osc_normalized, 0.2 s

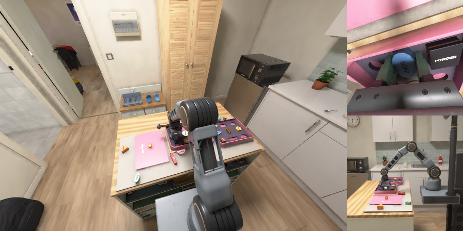R 521 18 931, -1 -1 -100, 100 -8 -1, 39. Base. Camera 22 146 1581, 73 -18 -66, -24 -97 0

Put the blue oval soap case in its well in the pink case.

[-0.001, 0.000, -0.005, 0.000, 0.000, 0.000, -0.04, 0.000, 0.000, 0.000]
